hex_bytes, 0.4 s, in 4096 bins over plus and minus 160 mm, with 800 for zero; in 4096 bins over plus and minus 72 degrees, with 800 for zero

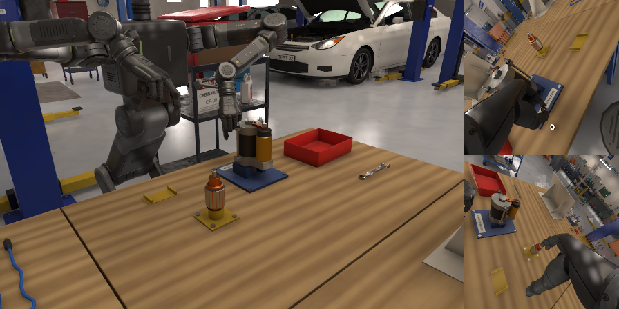R -199 231 871, 0 100 0, 97 0 -23, 93, tips 15 -7 124, 23 101 125, 6 101 126, -10 40 66, -21 39 60. L -28 410 1154, 0 100 0, -14 0 99, 1, tips 15 -35 124, 16 -58 125, 7 -45 62, -10 -43 56, -22 -41 51. Base. Camera 1312, -1 39 92, 100 2 0

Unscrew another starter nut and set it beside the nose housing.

7FE801801800800800077800800800800800800800800800800800800800800800801809A877FD802A65FFF800800800800800800800800800800800800800800800800800800
